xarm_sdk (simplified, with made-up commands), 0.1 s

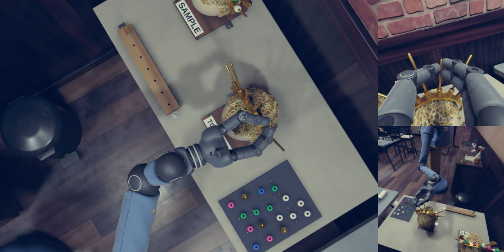R 684 -940 299, 38 -92 -6, -89 -34 -29, 1, tips 0 -13 177, 15 11 178, -15 11 178. Base. Camera 575 -757 1520, 9 1 -100, -2 -100 -1
arm.set_servo_cartesian([683.5, -939.9, 299.3, -101.7, -72.5, -146.7])
arm.set_gripper_position(8)
arm.move_thumb(0.0, -12.5, 176.6)
arm.move_index(15.2, 11.3, 178.3)
arm.move_middle(-15.2, 11.3, 178.1)
base.move(0.0, 0.0, 0.0)

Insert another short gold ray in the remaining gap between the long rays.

arm.set_servo_cartesian([684.3, -939.7, 295.7, -102.1, -72.5, -146.4])
arm.set_gripper_position(0)
arm.move_thumb(0.0, -4.3, 173.2)
arm.move_index(15.2, 5.2, 175.7)
arm.move_middle(-15.2, 4.9, 175.7)
base.move(0.1, 0.0, 0.0)
